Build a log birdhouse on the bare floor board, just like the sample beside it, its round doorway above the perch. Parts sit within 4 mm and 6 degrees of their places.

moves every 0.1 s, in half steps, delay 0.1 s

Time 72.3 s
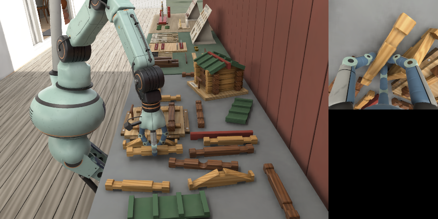C526 R485635472500600500492500600024t500473647i513510645m486510645e450516527

R501432556497502501500t500510497i495495497m504495497
R502454580
R503472600500504500500
R503478615
R502482619500504500500
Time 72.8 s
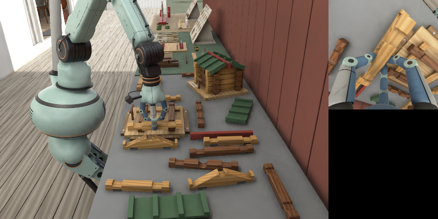C526 R485622498501600498495502600024t500473647i512510645m487510645e445502546

R502484619499504502500
R502484619501504503500
R505486623502504501500t500510496i497493497
R503492622500504500500
R503498622500504500500
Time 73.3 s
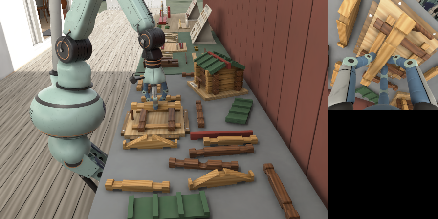C526 R486619531500600496499504600023t500473647i512510644m487510645e439493565

R501504611
R502512595502502501500
R503532574
R503548553503502499500
R501546532
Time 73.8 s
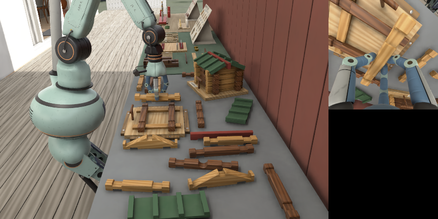C526 R486626551500600496501504600023t500473647i512510644m487510645e440493574

R500532514i498493498m502495498
R499516504
R500504500500500500500
R500500500i496495498m503495498
hold
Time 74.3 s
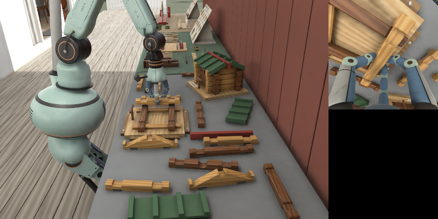C526 R486630553500600497501503600024t500473647i512510645m487510644e444494573

R500502500
R500512500498500499500
R499520502497500498500
R499522502
R500520500498500499500
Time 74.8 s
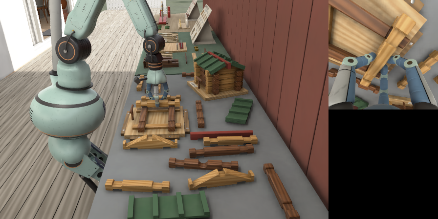C526 R486633553501600495501505600024t500473647i512510645m487510644e446496573

R498514499
R500508500
R500504500
hold
hold
R500500500
Ri497493498m503495498
hold
hold
R500500500
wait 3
Rt500507498i498495498m502496499
R500502500t500502500i499499500m501499500
Rt500499500i501501500m499501500
R500504500t500497500i503502500m497502500
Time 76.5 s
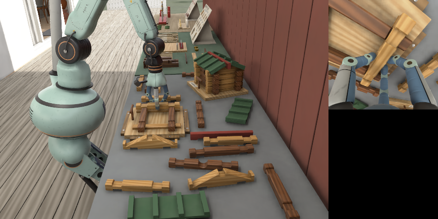C526 R486635553501600495501505600026t500472647i511512645m487512645e448497573

Rt500495499i507503500m493503500
Rt500493499i515505501m488504501
Rt500497500m490503502
Rt500501500i508502501m493502501
Rt500503500i503500501m496501501
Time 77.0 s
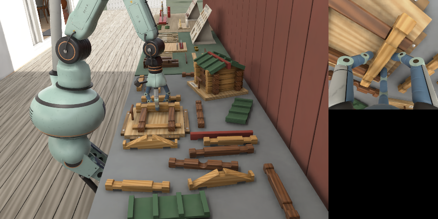C526 R486636553501600495501505600046t500467647i525516646m475515646e448497573

hold
R500498500i501500500
hold
hold
R500498500
R500480500
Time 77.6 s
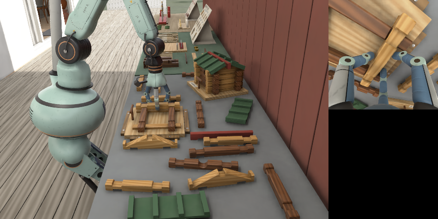C526 R486635553501600495501505600047t500468647i527516646m473516646e448497573

R501462503500502500500
R500458514500508500500
R501462532500516500500t500501500i499499500m501499500
R500478565501534498500i500499500m500499500
R499496595504552498500
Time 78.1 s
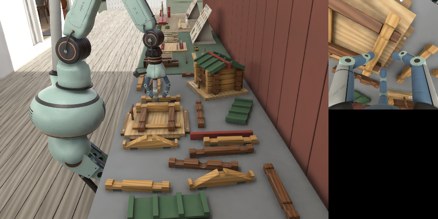C526 R486626560501600495516505599045t500469647i527515646m474515646e439492578

R500506615504560498500
R500508623503566499500
R500506627506568499500
R499508631506570499500
R498508629506568499500
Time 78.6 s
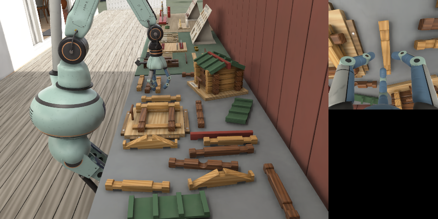C526 R486628597500600496574502567045t500469647i527515646m473515646e439492589

R498508629506568499500
R500510630506570499500
R499512624504566501500
R500512608504558501500
R501512589504548501500
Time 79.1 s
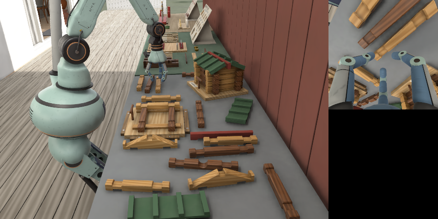C526 R486630626500600498598500518045t500469647i527515646m473515646e442497602

R500512565504536501500
R499508540503522499500
R499504519
hold
hold
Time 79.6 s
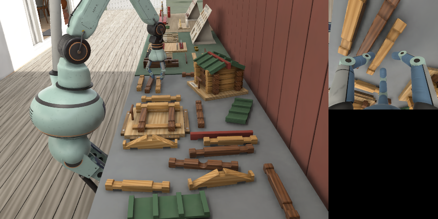C526 R486632636500600500600500500045t500469647i527515646m473515646e444500607

hold
R504512498
R507526497
R506538499
R503540499t500505500i496498500m504498500
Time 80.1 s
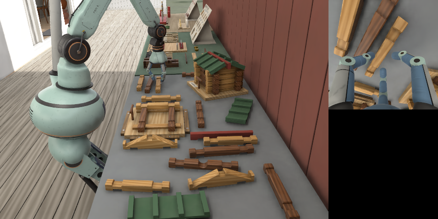C526 R487637636500600500600500500045t500469647i527515646m473515646e447502608

R501534498
R500522500t500505500i496498500m504498500
R500512500t500499500i496498500m504498500
Ri496498500m499500500
Ri496497500m499500500
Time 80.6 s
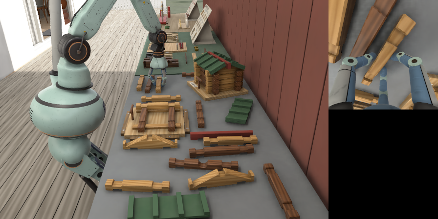C526 R487642636500600500600500500036t500472647i521513647m478513647e450505610

Ri496497500
Ri496497500
Rt500503499i498498499m503499499
Rt500507498i495496497m507496497
Rt500510497i492495496m510494496
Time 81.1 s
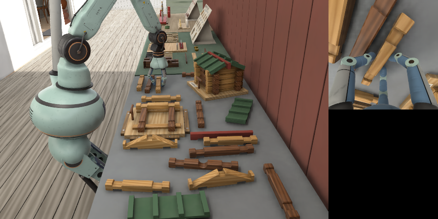C526 R487642636500600500600500500032t500473647i518511646m479513646e450505610

Rt500508497i493495496m507495497
Rt500509497i494494497
Rt500508497i495494497m504496498
Ri496495498
hold
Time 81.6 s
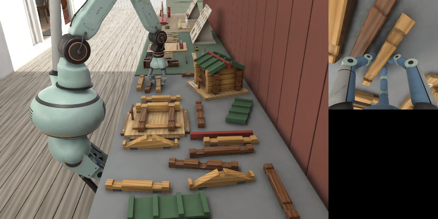C526 R487642636500600500600500500026t500473646i513511645m485511644e450505610

hold
R500482500
R499462497500498500500
R498452484500494500500
R499454466500488500500
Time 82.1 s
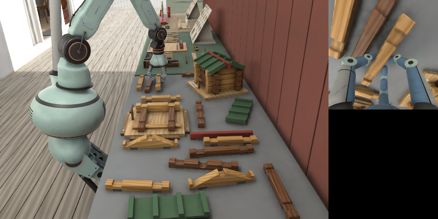C526 R487635634500600500600500502026t500474646i513511645m485511644e446501607

R500464435500476500500
R500476406500466500500
R500480387499460502500
R499482382497456501500
R499484382497456501500
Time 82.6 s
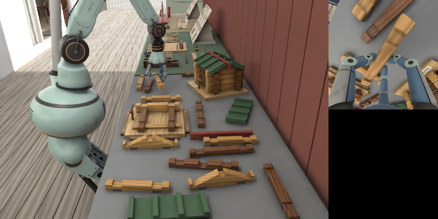C526 R487628609500600500594500534026t500473646i513511645m485511644e440494594

R499484382497456501500
R501482376497454501500
R499482379497456501500
R499482379496456499500
R499484379496456499500
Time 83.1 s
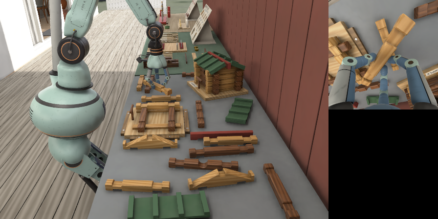C526 R486623577500600500572500569026t500474646i513511645m485511644e436490583

R498484376496454502500
R500484377496454502500
R501484376496456499500
R500486377496456499500
R500490377496456502500
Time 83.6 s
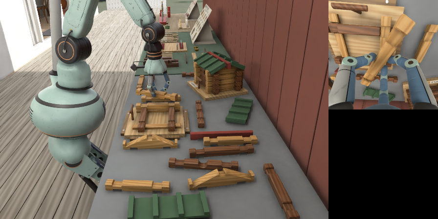C526 R486619543500600498537501593026t500473646i513511645m485511644e436491572

R499496382496456502500
R500504392496460502500
R498514412494468501500
R501532438496478499500
R502548458497486501500
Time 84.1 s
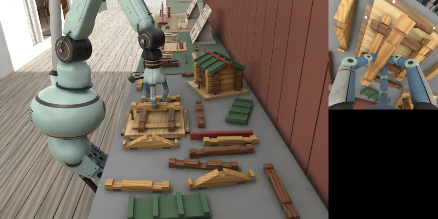C526 R486623517500600497504503600026t500473646i513511645m485511644e442496559

R500546478499492502500i497494498
R499534490498496499500
R499518497
R500506500
hold
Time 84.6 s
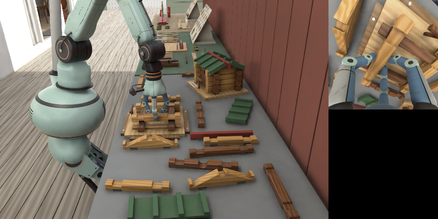C526 R486629515500600496502504600026t500473646i513511645m485511644e447499555

hold
R500510500499498502500
R500520500
R500522500
R500518500
R500514500
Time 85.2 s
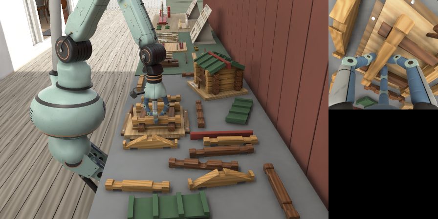C526 R486633515499600496501504600026t500473646i513511645m485511644e449502554

R500510500
hold
hold
Rt500506498i498495498m501497499
R500502500502500501500t500502500i499498500m500499500
Rt500499500i501501500m499501500
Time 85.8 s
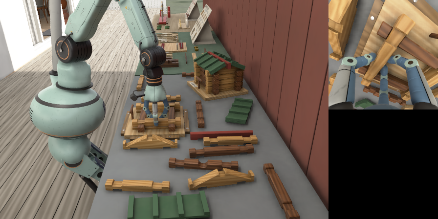C526 R486635515499600496501504600026t500473647i513511645m485511644e450502553

Rt500497500i503502500m497502500
Rt500495499i505502500m495502500
R500500500t500494500i513505502m492503502
Rt500499500i511503501m492503502
Ri508502501m494502502
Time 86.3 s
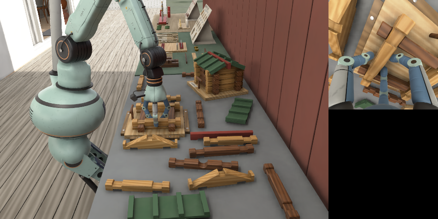C526 R486635515499600496501504600042t500467646i523515646m478515645e450502553

Rm496501501
hold
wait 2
R500480500
R499462504m499500500
R498456518500506500500
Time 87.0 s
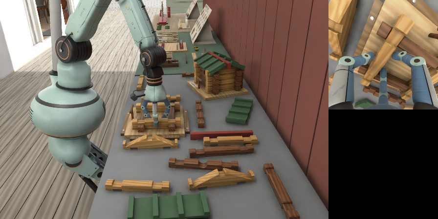C526 R486631515499600496501504600046t500469646i526516646m474516646e448500555

R496462538500514500500i501500500
R494478570501526498500
R490492602501538498500
R488498619501544498500
R489500625501546498500
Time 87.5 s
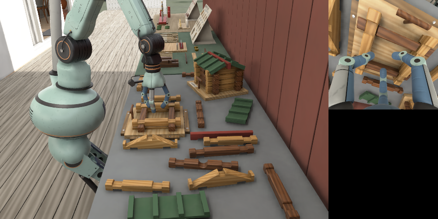C526 R484626533500600496524504597046t500469646i527516646m473516646e441493568

R488502626503548499500
R488502626503548499500
R488502626503546499500
R488504626503546499500
R487504628504548498500
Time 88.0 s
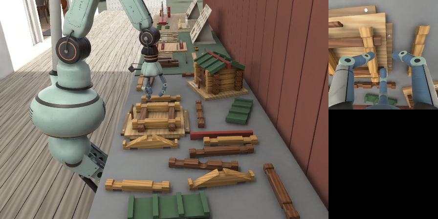C526 R481626567500600496563503578046t500469646i527516646m473516646e436490581

R487504631504548498500
R487506628504548501500
R487508631504548501500
R490508628503546499500
R488508626504548498500
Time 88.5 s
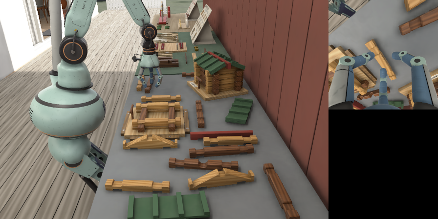C526 R477628602500600497591502542046t500469646i527516646m473516646e435491593

R487512628506548499500
R488514622504544501500
R490514609504540501500
R492512591503534499500
R495510566503524499500
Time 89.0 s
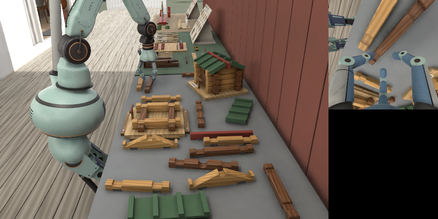C526 R474631633500600499600500502046t500469646i527516646m473516646e438496606

R497508541503514499500
R498504521503508499500
R500502507502502501500
R500500500
hold
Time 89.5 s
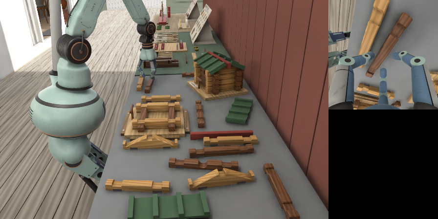C526 R473632641500600499600500492046t500469646i527516646m473516646e438497608

R501502498
R506512499
R509524497
R509536497501500498500
R505540496t500505500i497498500m503498500
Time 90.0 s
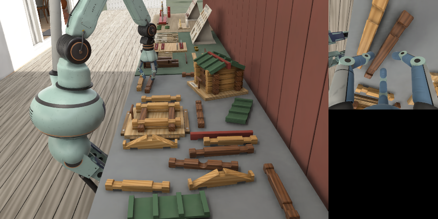C526 R475636641500600500600500493046t500469646i527516646m473516646e442500610

R501532498
R500522500t500505500i497498500m503498500
R500512500t500499500i497498500m503498500
Ri497498500m503498500
Ri497498500m504498500
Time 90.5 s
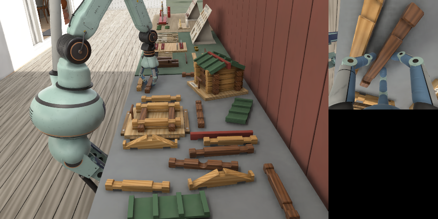C526 R475642640500600500600500492038t500472647i523514646m477513646e445503613

Ri497498500
Ri497498500m504498500
Ri496498500
Ri496498500m504498500
Ri496497500m504497500
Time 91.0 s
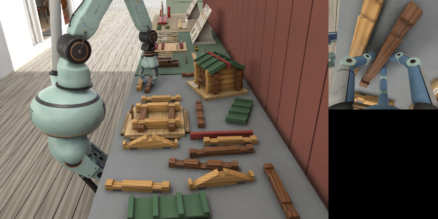C526 R475642640500600500600500492033t500471647i519512646m481511646e445503613

Ri496497500m499500500
Ri496497500
Ri495497500
Ri495496500
Ri495496499
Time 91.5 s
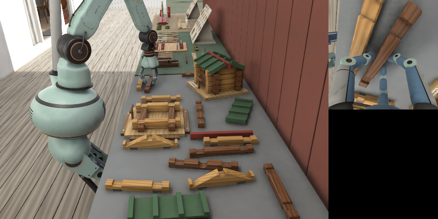C526 R475642640500600500600500492030t500470647i514510648m481511647e445503613

Ri494495499
Rt500501500i494495499
Ri494495499
Ri493494498
Rt500504499i496495497m502498499
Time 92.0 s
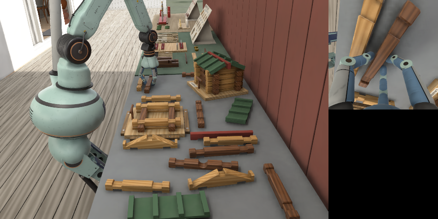C526 R475642640500600500600500492027t500469647i509507648m481511647e445503613

Rt500508497i493493494m507496497
Rt500510496i489492492m510494495
Rt500510497m508496497
R500496500i493491494m504498498
R501482498i496490496m501499500
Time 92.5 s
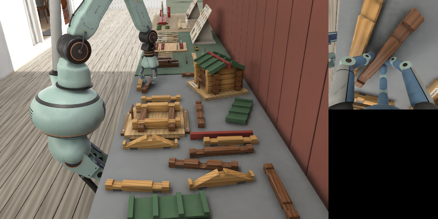C526 R475642640500600500600500492019t500470647i503508645m489507643e445503613

R502466494
R506460473
R514462450501500503500
R523468419501498503500i497489496m501498499
R529472395
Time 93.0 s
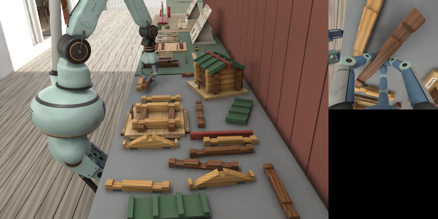C526 R477633632500600501600501493019t500470647i503508645m489507644e440496603

R530474386499498502500
R531476381499496502500
R532478384
R533478382497496501500i498489497m500498500
R532478380
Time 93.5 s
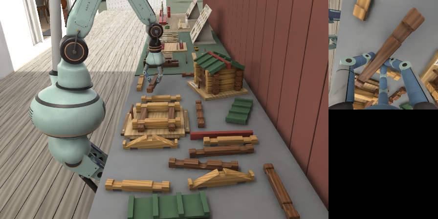C526 R485626601498600501600502496018t500470647i503507645m489507643e438492589

R533480382497498501500
R534486381497496501500
R532496380
R532500380499498502500
R533502378499496502500
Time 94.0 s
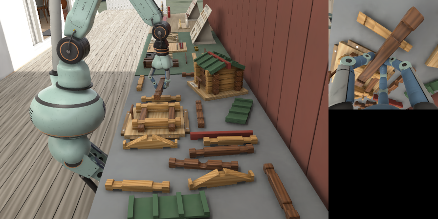C526 R495623565497600502600503499018t500470647i504507646m489507644e443494578

R532502380i498488496m499498500
R532502384496498502500
R529504395496498502500
R523506415497498501500
R514512442498498499500
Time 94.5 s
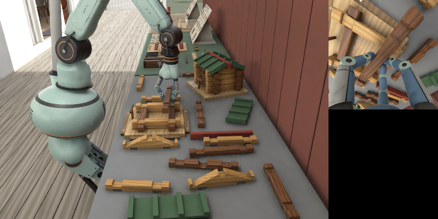C526 R502623539496600501600504501019t500469647i504507646m488506644e451500565

R509518468
R504514486
hold
hold
hold
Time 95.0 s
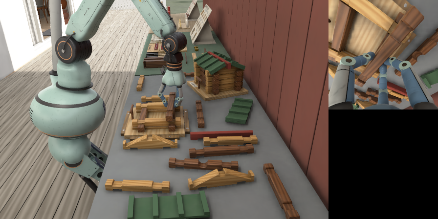C526 R504626532496600500600504502019t500469647i504507646m488506644e453502562

R502504501498494503500
R503508502497490505500
R503514502496490502500
R502518501497494501500t500511496i498489496m498498500
R499518502
